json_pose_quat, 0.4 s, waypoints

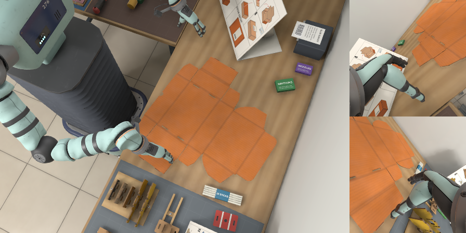R 546 -188 90, -9 -1 -100, 99 7 -9, 81, tips 13 -10 103, 18 89 104, 3 90 105. L 446 309 132, -2 -1 -100, -100 3 2, 81, tips 13 10 103, 18 -89 104, 3 -90 105. Base. Camera 808 -354 1212, -23 27 -94, 90 43 -9
{"right": {"position": [0.546, -0.188, 0.090], "rotation": [0.029, -0.680, -0.732, 0.033], "gripper": 0.081, "thumb": [0.013, -0.010, 0.103], "index": [0.018, 0.089, 0.104], "middle": [0.003, 0.090, 0.105]}, "left": {"position": [0.446, 0.309, 0.132], "rotation": [0.010, 0.697, -0.717, -0.004], "gripper": 0.081, "thumb": [0.013, 0.010, 0.103], "index": [0.018, -0.089, 0.104], "middle": [0.003, -0.090, 0.105]}, "base": [0.000, 0.000, 0.000]}

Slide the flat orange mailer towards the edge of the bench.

{"left": {"position": [0.590, 0.256, 0.087], "rotation": [0.036, 0.566, -0.823, -0.028]}}
